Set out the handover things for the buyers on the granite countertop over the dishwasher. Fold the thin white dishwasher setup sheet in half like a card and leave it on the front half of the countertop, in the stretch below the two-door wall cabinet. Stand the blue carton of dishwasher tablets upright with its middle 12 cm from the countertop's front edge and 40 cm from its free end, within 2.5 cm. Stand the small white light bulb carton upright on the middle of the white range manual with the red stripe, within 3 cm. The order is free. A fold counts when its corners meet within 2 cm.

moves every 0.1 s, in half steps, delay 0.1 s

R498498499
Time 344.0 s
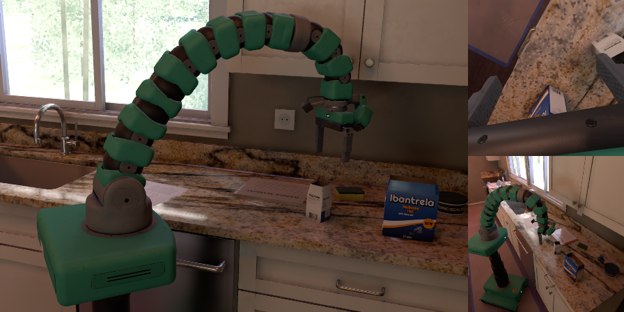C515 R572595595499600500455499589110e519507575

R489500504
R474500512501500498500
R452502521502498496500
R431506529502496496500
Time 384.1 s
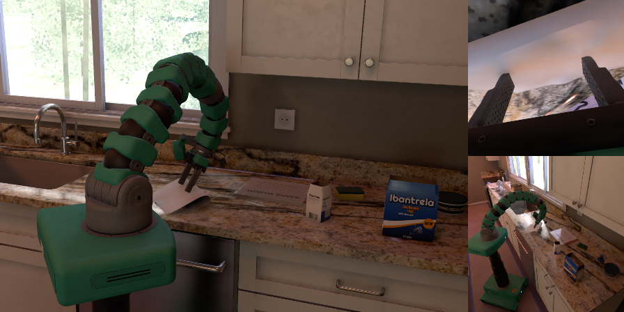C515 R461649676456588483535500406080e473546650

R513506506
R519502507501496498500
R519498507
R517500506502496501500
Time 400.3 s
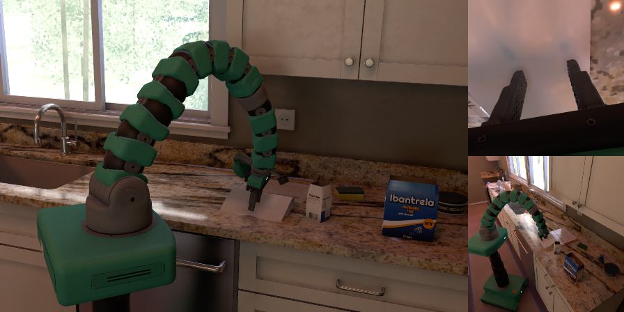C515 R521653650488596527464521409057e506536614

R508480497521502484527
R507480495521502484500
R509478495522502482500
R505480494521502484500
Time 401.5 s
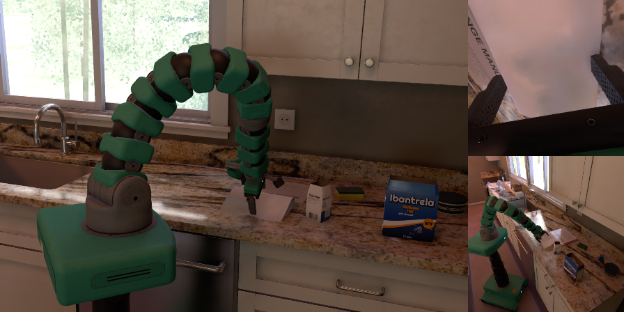C515 R523647649510582557471557423099e517546574

hold
R488502506
R481508511
R484512510
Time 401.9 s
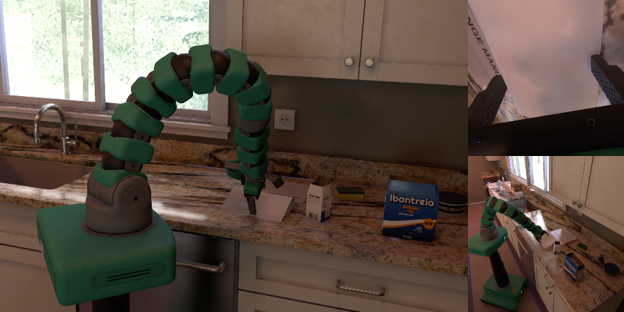C515 R522648650510581557471557423099e517548574

R490512506
R497508507
R502504514
R506504520
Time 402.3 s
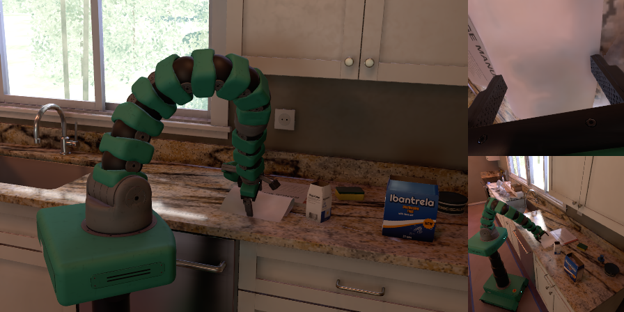C515 R520649652510582557471557423098e517549576

R507504523
R509504522
R508504524
R508504524
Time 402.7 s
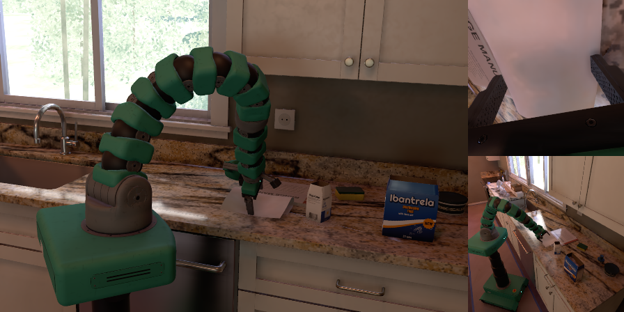C515 R522650656510582556471556423098e516548583

R508502526
R509502528
R508502530504500500500
R509502528
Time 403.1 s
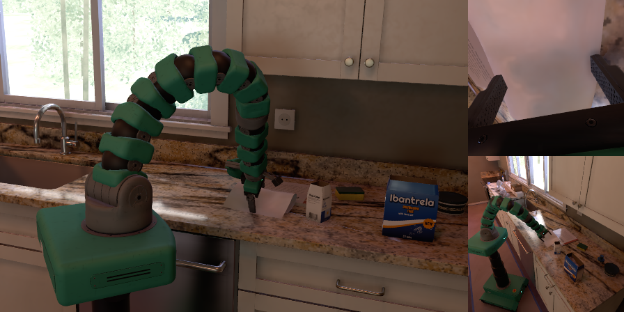C515 R523650661510583556471556422098e515546590

R511502528
R509502527
R506502525
R503502517
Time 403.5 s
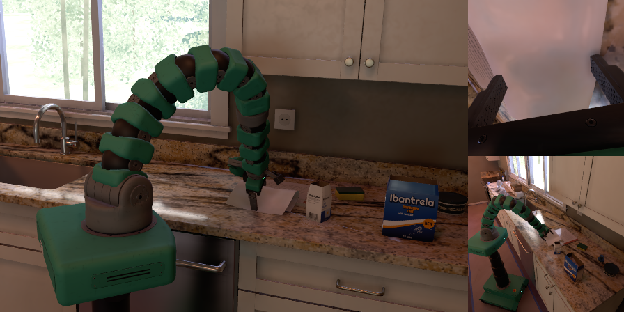C515 R525650666510583556471556422098e515546595

hold
hold
hold
hold
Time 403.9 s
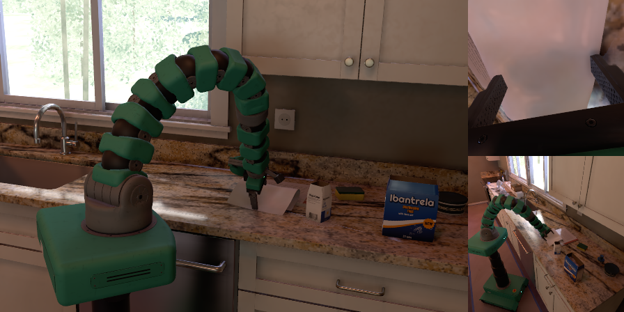C515 R525650667510582556471556423098e514546596

R502504505499500502500
R503506508494502504500
R503506508491504505500
R503506508491504505500
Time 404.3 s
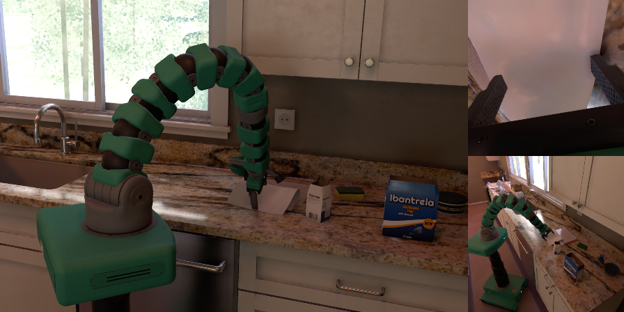C515 R526651667509585552469552420098e511542605

R503506508491502505500
R503506508489502504500
R503506508488502506500e470498554
R500506509488504506500
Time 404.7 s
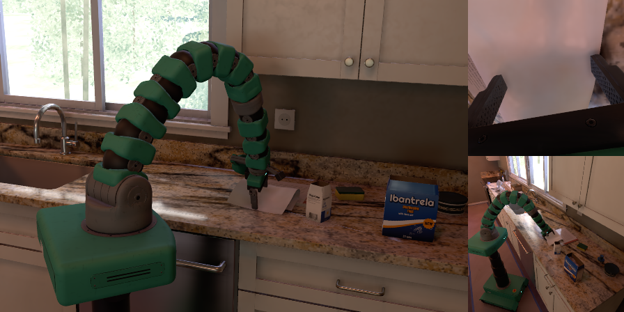C515 R526652668507589545466544417099e505539616

R502504510490504506500
R498506508490502506500
R499506506491502505500
R500504509494502504500
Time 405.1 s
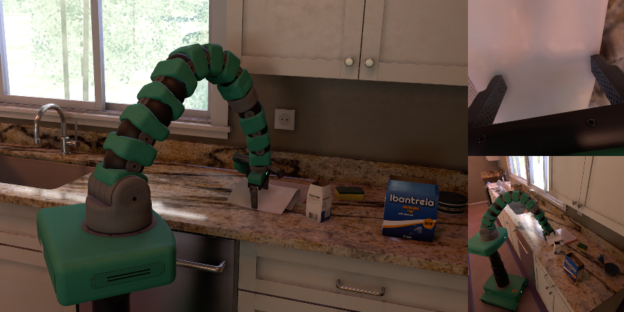C515 R527654669504594534461533414099e497541628

R505502513
R505500513
R506500516
R507500517
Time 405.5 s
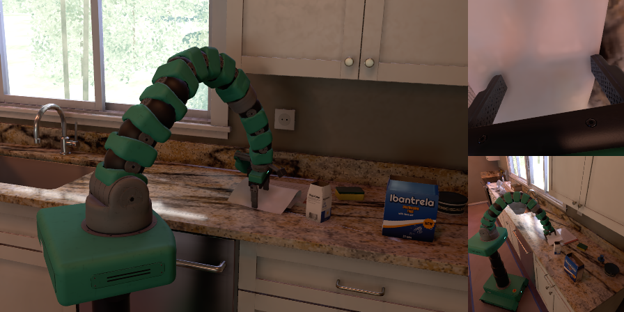C515 R528654671503595531460530413099e496543630

R509500518
R507500517
R505500509
hold
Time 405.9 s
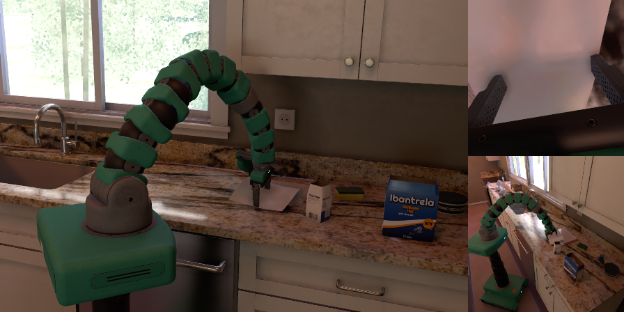C515 R530654674503595531460530413099e497545631

hold
hold
hold
hold
R502496496506500496500
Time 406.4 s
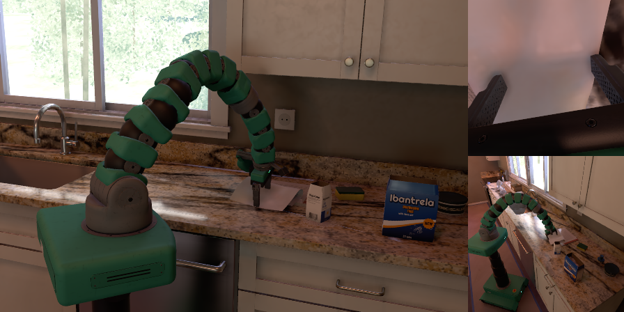C515 R530654674503595532460530413099e497545631

R499494488512500494500
R497494483512500494500
R490496475509500495500
R479498457504498495500
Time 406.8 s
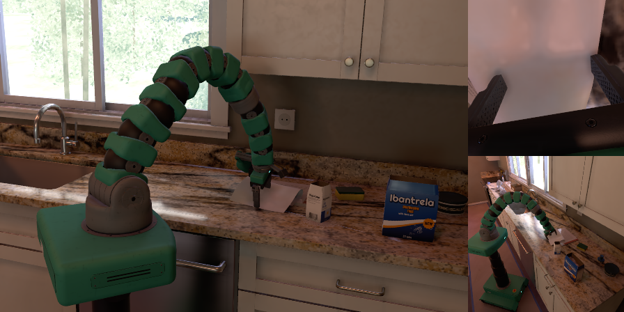C515 R529653671506592539461538416099e500541625

R469500441501496498500
R465502430498496499500
R465502425497496501500
R462504426496496503500
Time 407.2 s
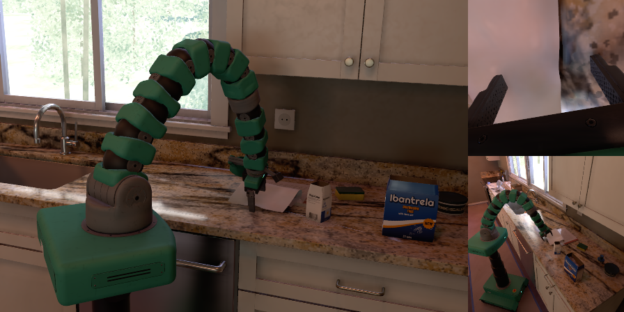C515 R522653658506591541465540416098e505537610

R466504428497496501500
R471504440496496503500
R478504454
R486504478497498501500
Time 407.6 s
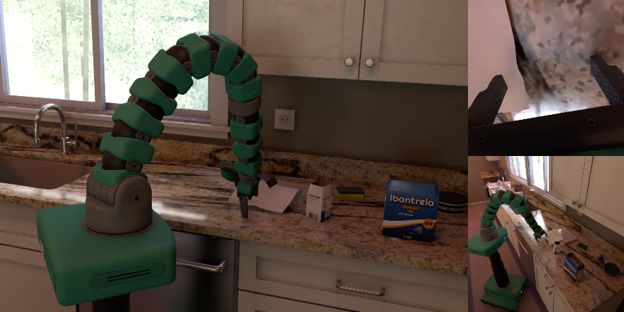C515 R516653647505591541467540414097e508537597

R493504488
hold
hold
R499488497499502502460
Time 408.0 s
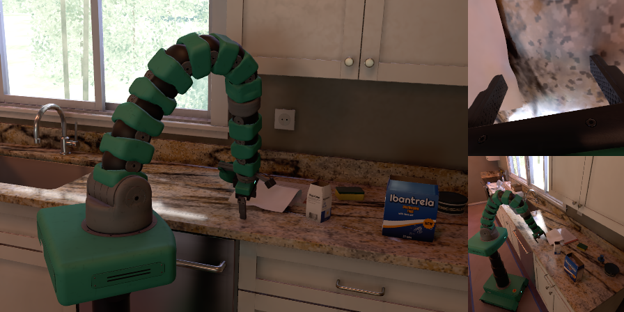C515 R515653646504591541468540414097e508537596

R499474502498502504460
R507472521499502511460e473472547
R518480542500504518461e482490565
R521492557499504526500e498510574
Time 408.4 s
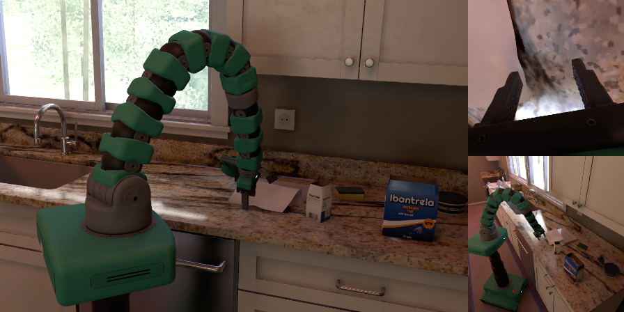C515 R517648650498592539463536414051e503532606

R523498569499506530500e515528570
R523502571500506531500
R523502567500506531500
R518512551501504525500
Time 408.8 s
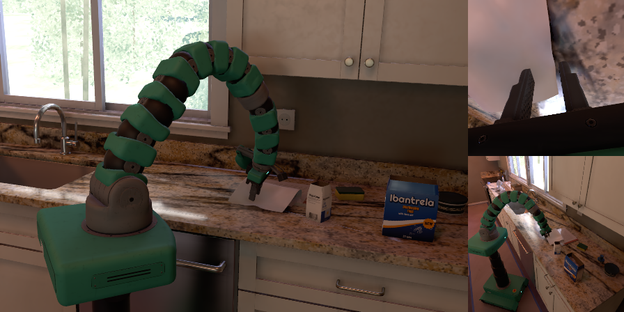C515 R523649664480591537453524415030e507540619

R513524533503504517500
R507526517
R504524506
R499520502502500501500
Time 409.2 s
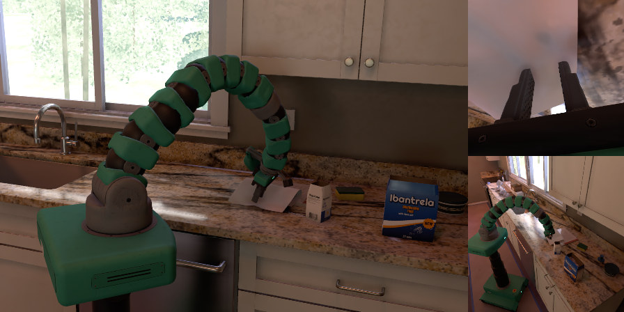C515 R524655669473589538449520416030e513548621

R500514500
R500506500
R500504500
hold
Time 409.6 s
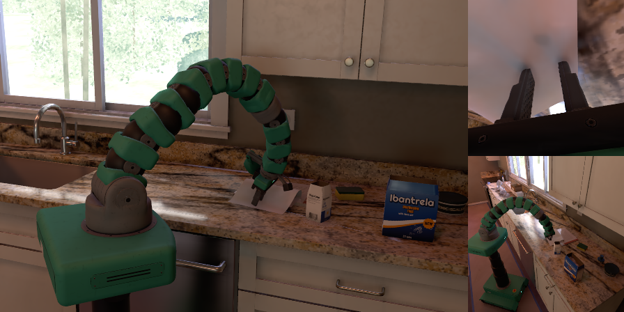C515 R524656669473589538449520416030e514549621

hold
hold
R494506488495500502500
R485508475489500504500
R477508465485500508500
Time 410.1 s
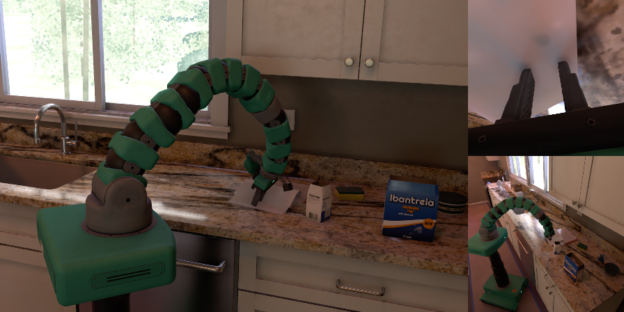C515 R523657666471589534449516416029e514549622

R473510458482500509500
R472510447482500509500
R471510435484500510500
R475510423489506508500
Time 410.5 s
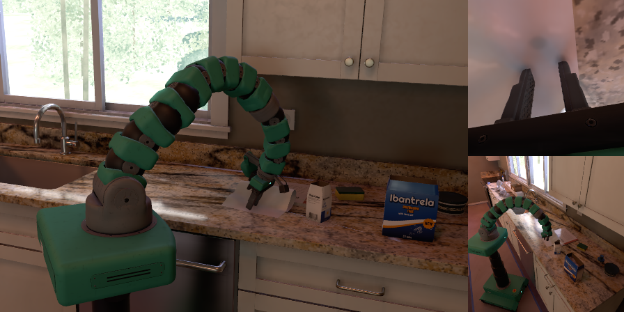C515 R518657656465591524448503415030e512548620

R477508418496512505500
R478508434500522504500e509486453
R483508456501530503500e512490457
R482508469500532504500
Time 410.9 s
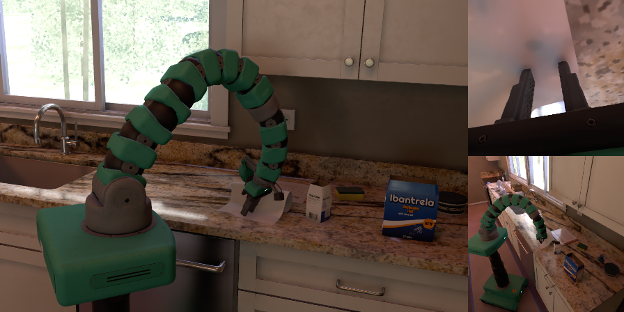C515 R514657643466589530435501424029e513543611

R483508472501534503500
R484508481501534503500
R487508489501534503500
R492508503504534502500
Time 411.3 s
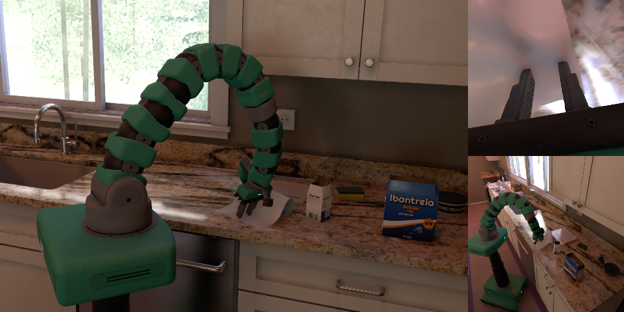C515 R511657639473588540418500443030e514542602

R494508508502534501500
R492510512502534501500
R496510513503534499500
R497510512504534500500
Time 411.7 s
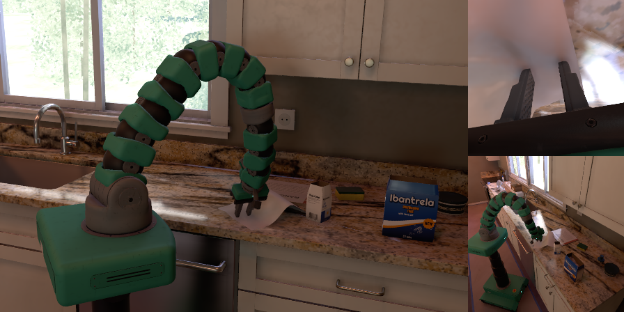C515 R511657641483586547406500466030e515542594

R497510512504534502500
R497510510502528501500
R497512510500524500500
R497512507500522500500
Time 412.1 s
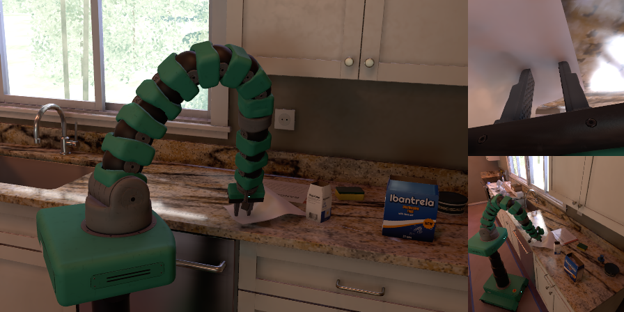C515 R510657643492585552401499487030e518547581

R498514508498522499500e502584412
R499514511498524499500e496590429
R502516514498526499500e489576455
R506516516499530497500
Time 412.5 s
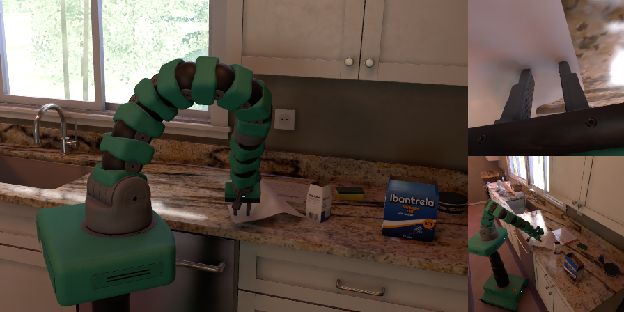C515 R510656644501585552400499503030e517559566

R509514518499534497500
R511514519498536499500
R511514519498536499500
R511514519499536497500e491512542
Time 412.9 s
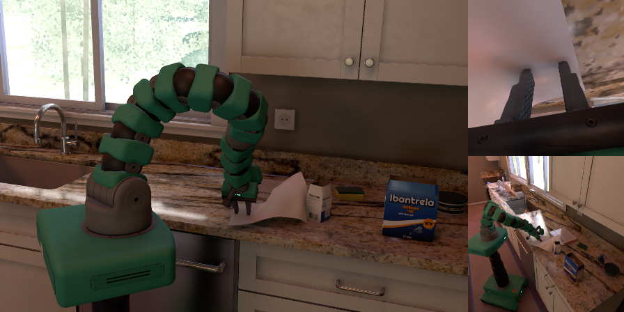C515 R511656647513586550404499528030e514562569

R510512516499536497500
R512512517498534499500e492512540
R513512515496536498500
R514510513496536498500
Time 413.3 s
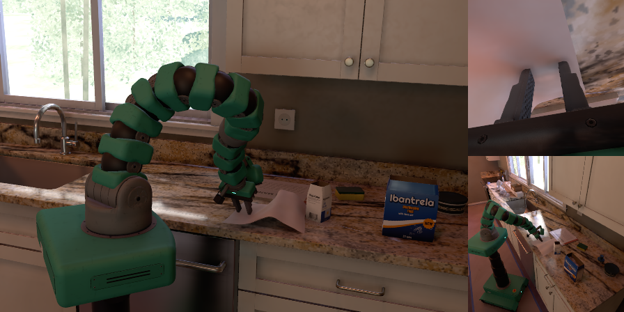C515 R513657650525586544414499552030e512562576

R515510510497536501500
R517510510497536501500
R515510510495536502500
R515510510496534503500
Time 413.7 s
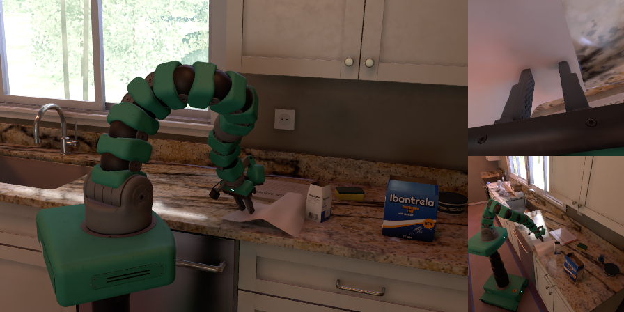C515 R515657651533588534431499572030e509560585

R517508510497534501500
R518508509497536501500
R515508510497536501500
R515506510496536503500e479470581
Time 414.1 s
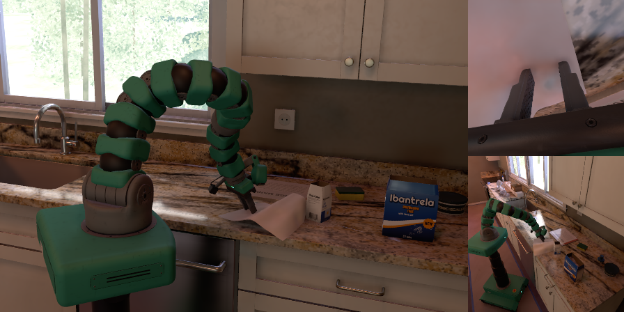C515 R518657652538590524448499586030e506558592

R515506510498534504500e477464584
R517506510498534504500
R520506510498534504500e485490559
R519504511498534504500
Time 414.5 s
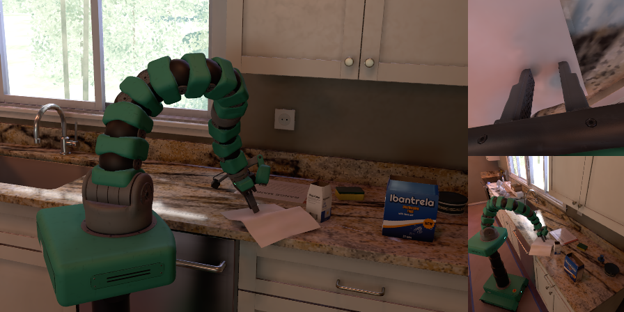C515 R522658654538592511475499597030e501551608

R520504514500534504500e487492554
R521504512501534507500e491496551
R521504512499534506500e494500546
R523504513501534507500
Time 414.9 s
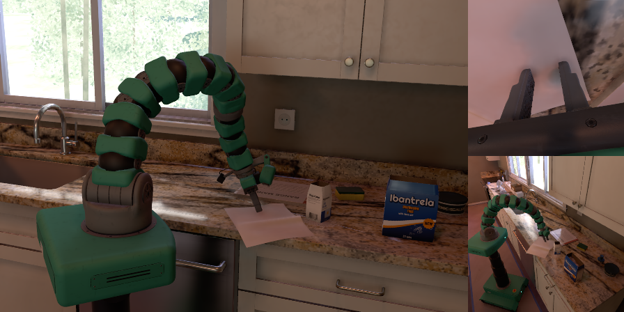C515 R526658655534594500500500600030e499549617

R521504517502534505500
R516502517502530505500
R517502519500526504500e490506540
R519502520501522503500e493504543
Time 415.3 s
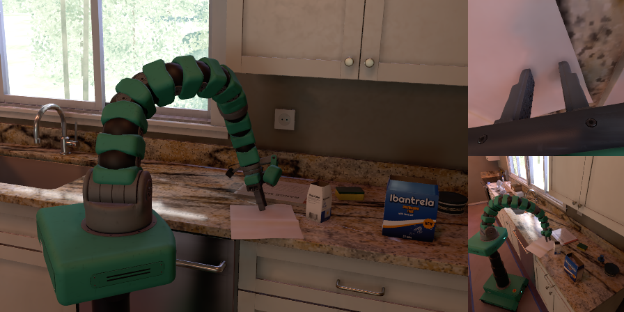C515 R530658659528596493523500597030e498551624

R516502523503518504500
R515502520503516504500
R514502518501512503500
hold
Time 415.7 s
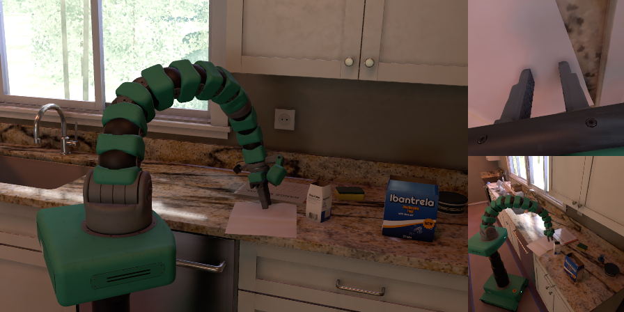C515 R534658663524597491534501594030e497553630

R504502506501502498500
hold
hold
hold
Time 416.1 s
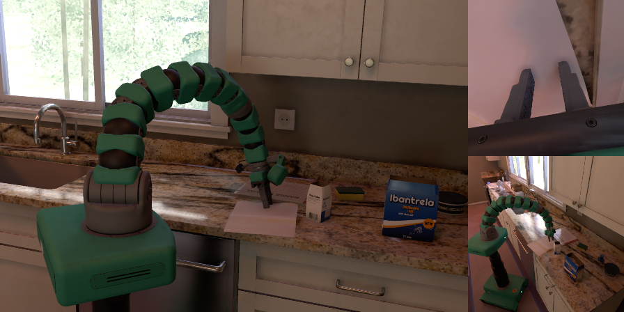C515 R534658664524597491535500594030e496553631

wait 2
R500500500
R500486500
R499470497
R495456482500496500500
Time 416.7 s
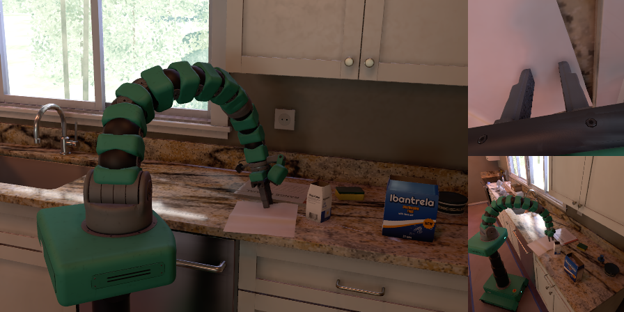C515 R534657663524597491535500594030e496551630

R492450461500492500500
R489460430500488500500
R484474413498484499500
R484482413498482499500
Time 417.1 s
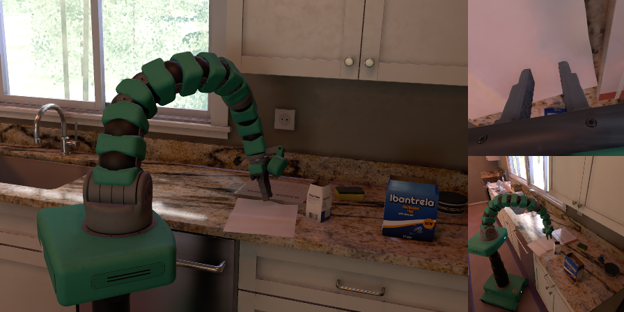C515 R532648653526596493528499596030e502541614

R485486429499486502500
R489490444498490504500
R493492459498492504500
R497494479499496502500
